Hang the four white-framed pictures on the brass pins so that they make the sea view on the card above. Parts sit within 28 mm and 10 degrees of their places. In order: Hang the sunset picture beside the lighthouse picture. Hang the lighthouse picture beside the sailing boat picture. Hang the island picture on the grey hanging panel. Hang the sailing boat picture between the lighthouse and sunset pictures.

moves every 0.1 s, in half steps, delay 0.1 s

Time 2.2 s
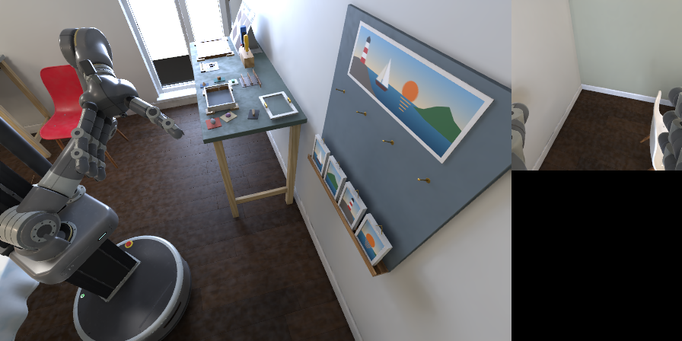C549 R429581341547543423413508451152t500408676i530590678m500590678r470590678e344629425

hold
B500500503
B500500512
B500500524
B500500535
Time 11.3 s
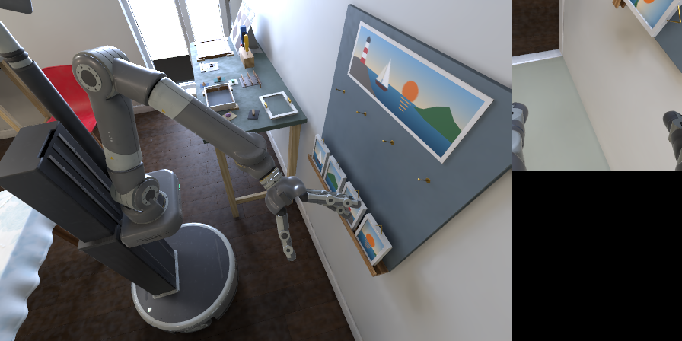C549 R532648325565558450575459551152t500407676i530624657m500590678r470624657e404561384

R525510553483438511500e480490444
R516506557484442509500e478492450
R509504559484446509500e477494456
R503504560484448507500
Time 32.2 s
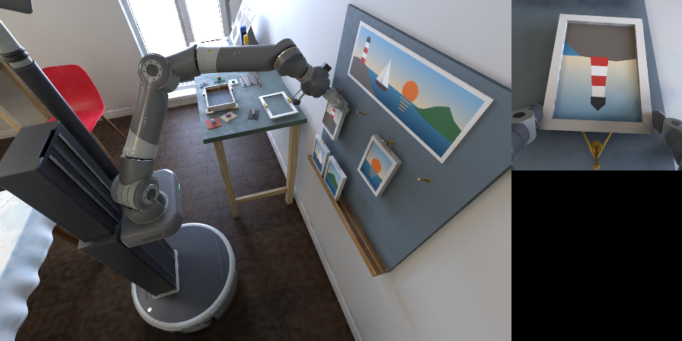C549 R566627447572567518476500597120t500428676i530624657m500571679r470624657e418585428

hold
hold
R500500500t500498500m500493501
Rt500501500m500500501
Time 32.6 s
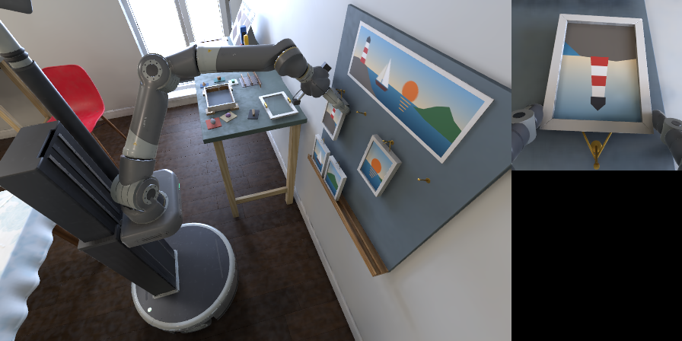C549 R566627447572567518476500597120t500427676i530624657m500571679r470624657e418585428

Rt500499500m500502500
Rt500498500m500503500
Rt500497500m500504500
Rt500497500m500503500
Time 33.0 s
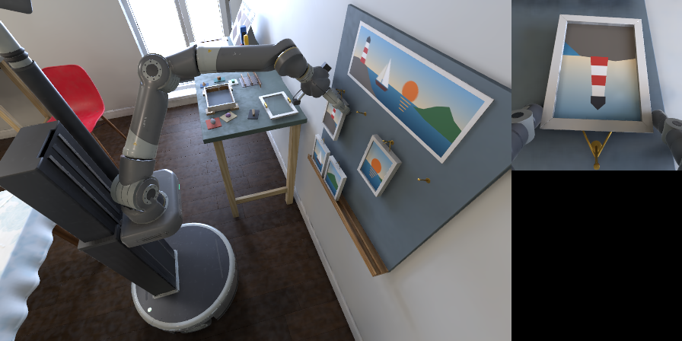C549 R566627447572567518476500597126t500425676i530624657m500575679r470624657e418585428

Rt500496500
Rm500500499
hold
Rm500501499
R500502500
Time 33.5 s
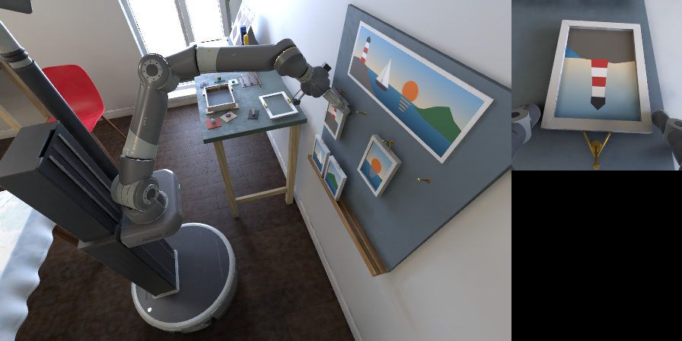C549 R566627447572567518476500597132t500421675i530624657m500576678r470624657e418585428

hold
hold
hold
R479498495t500501500m500499500
R458498488
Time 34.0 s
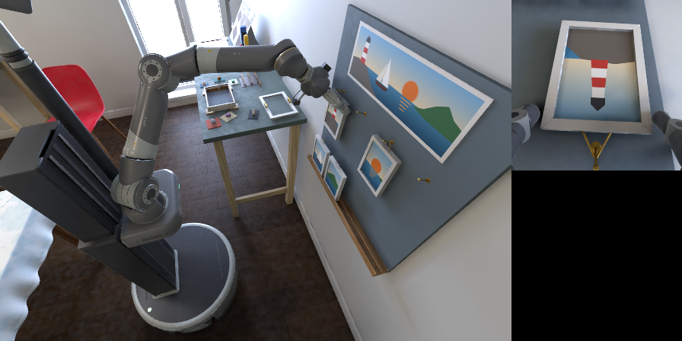C549 R566627447572567518476500597132t500421675i530624657m500577678r470624657e416584428

R435500479500500498500
R426508473500500498500
R440532458501500496500
R462556442
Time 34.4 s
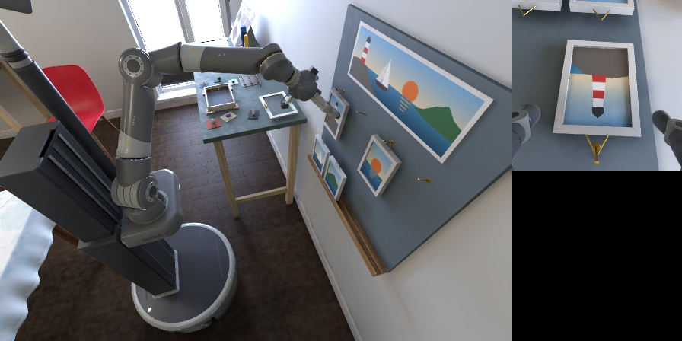C549 R552629442573565519475500597131t500422675i530624657m500576678r470624657e401576424

R489574432500500498500e498470452
R505578433501500496500e523472444
R512574437501502496500e534476442
R511568443501500496500e538480441
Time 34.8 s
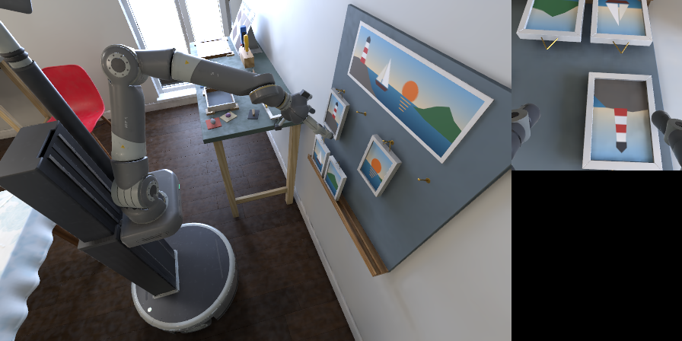C549 R550645428575563519476500597131t500422675i530624657m500576678r470624657e405570412

R507560450e537484443
R506552456500500498500
R507546461500500498500
R504548462500500498500
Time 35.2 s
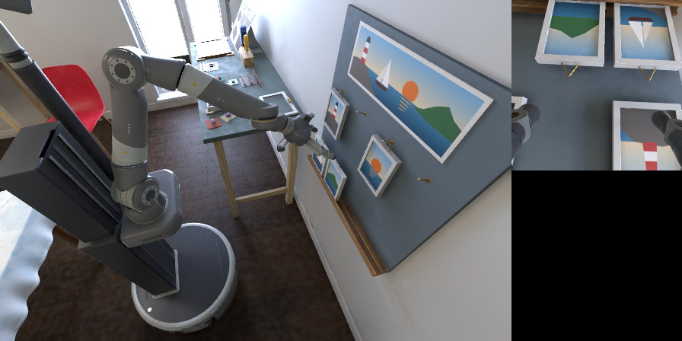C549 R552657417577561519476500597131t500422675i530624657m500576678r470624657e413568402

R505552458500500498500
R508556455501500496500
R509546459
R506530473
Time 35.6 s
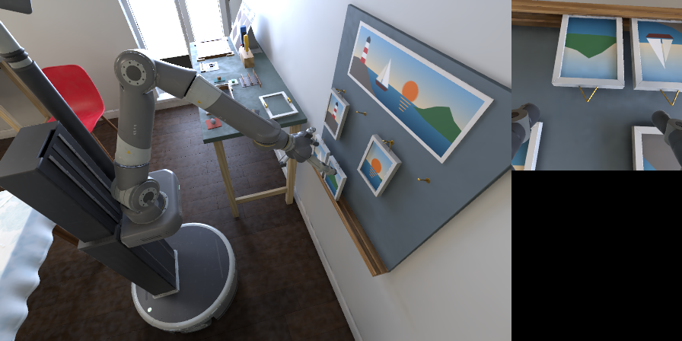C549 R553669408578560519476500597131t500422675i530624657m500576678r470624657e419573408

R501514486500500498500
hold
hold
hold
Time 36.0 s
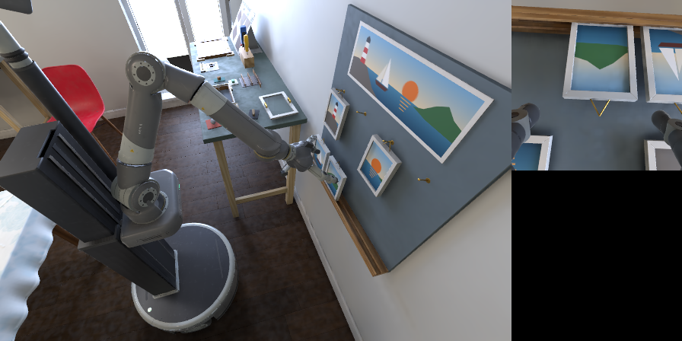C549 R554672405578559520476500597131t500422675i530624657m500576678r470624657e421574409

R520506504
R541512511
R554518516
R556518515e546538525
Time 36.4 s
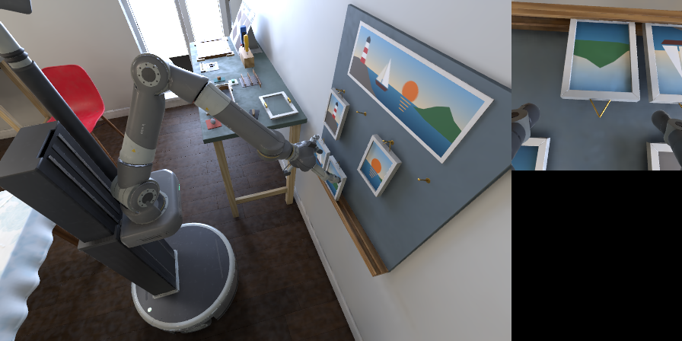C549 R560674407578559520476500597131t500422675i530624657m500576678r470624657e427578411

R547520511e540536523
R531522509
R514518501
R503516497
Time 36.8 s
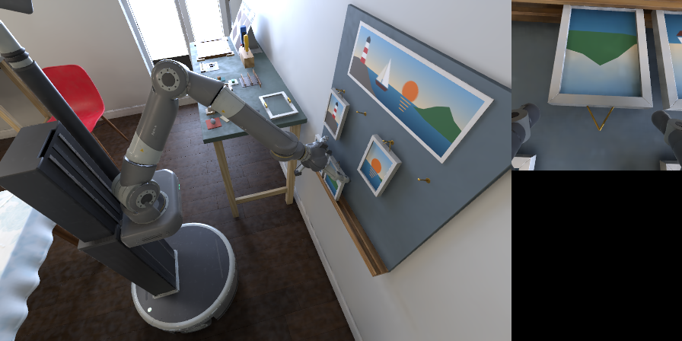C549 R569678409578559520476500597131t500422675i530624657m500576678r470624657e434584415

R499516496
R499520496
R498522498
R498522500
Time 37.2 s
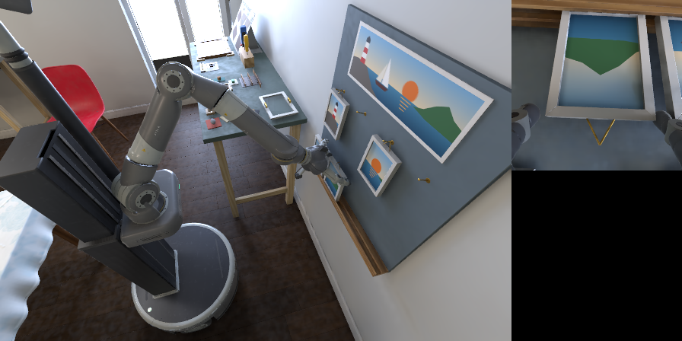C549 R569682409578559520476500597132t500422675i530624657m500577678r470624657e436586417

hold
R500504500
hold
hold
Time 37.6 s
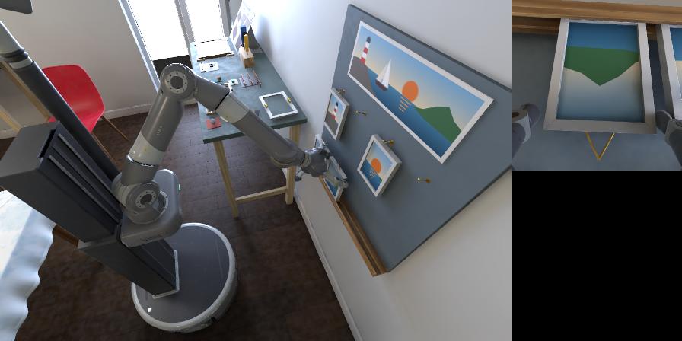C549 R568685409579559520476500597132t500422675i530624657m500577678r470624657e436588418

Rt500504501m500487502
hold
Rt500503500m500483502
Rt500503500m500482501
Rt500504500m500482501
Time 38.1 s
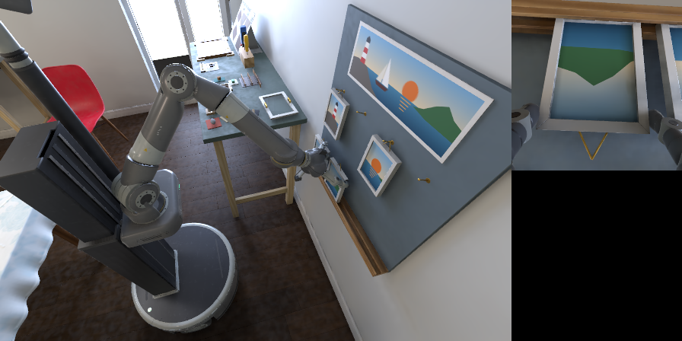C549 R568685409579559520476500597120t500422675i530624657m500566680r470624657e436588418

Rt500508501m500482501
Rt500513501m500483500
Rt500518502
Rt500521502
hold
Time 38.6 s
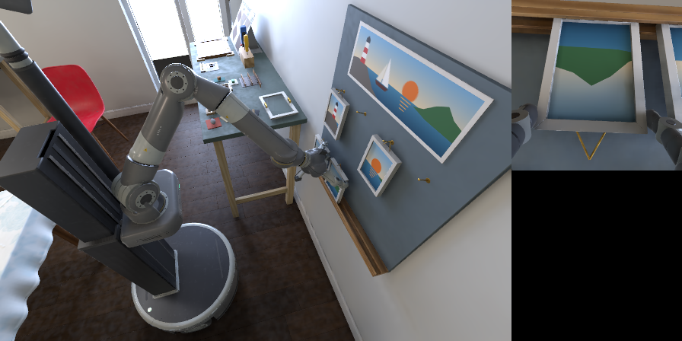C549 R568685408579559520476500597119t500423675i530624657m500566679r470624657e436588418

hold
R500480500
R494462499
R477452493500500502500
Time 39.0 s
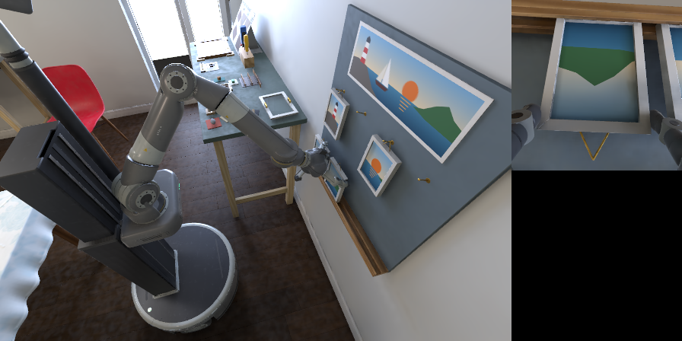C549 R568682409579559520476500597119t500426675i530624657m500568679r470624657e434585416

R458450486499500504500
R453446473499500506500
R458444458498500508500e453450444
R485442439498500508500e475466449
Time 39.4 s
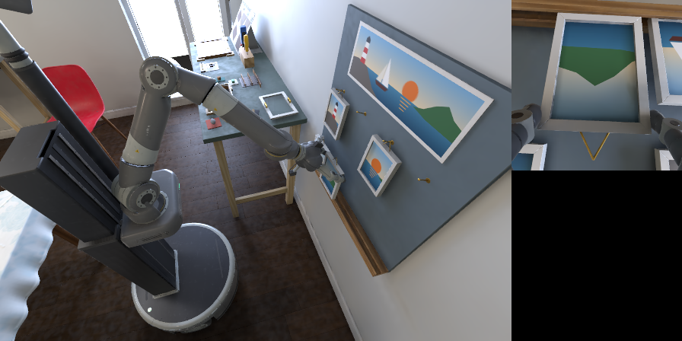C549 R561672406577561519476500597119t500426675i530624657m500568679r470624657e427576409

R512440427499500506500
R527440418499500506500
R527442416499500506500
R526440420499500504500
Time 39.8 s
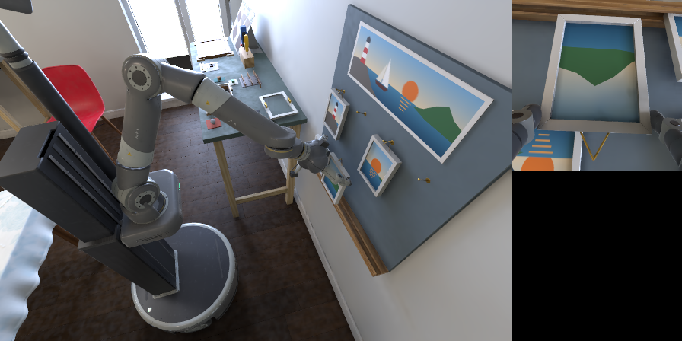C549 R562658388574565519476500597119t500426675i530624657m500568679r470624657e425571398

R527440418499502504500
R527440418499502504500
R526440420499500504500
R528440420499500504500
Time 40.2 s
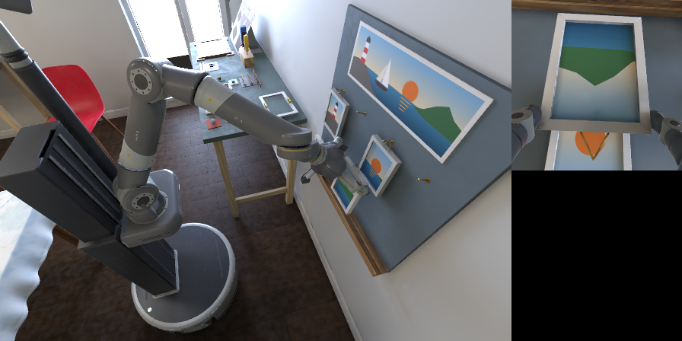C549 R568645370572567518476500597119t500426675i530624657m500568679r470624657e431573393

R528440420499500504500
R526440420499500504500
R526442422
R524448432498500502500
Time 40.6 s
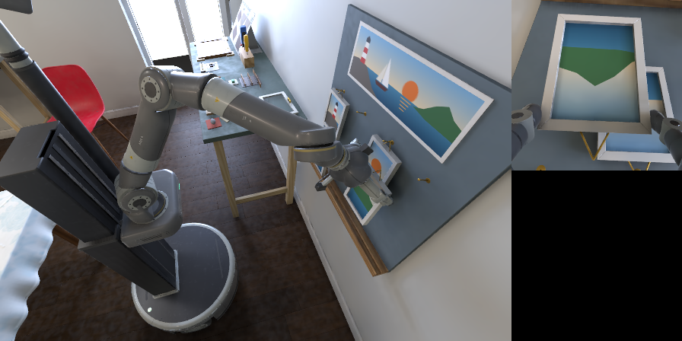C549 R574632352569570517476500597119t500426675i530624657m500568679r470624657e440576385

R519456441498500502500
R514466456500500502500
R509474467
R506484483
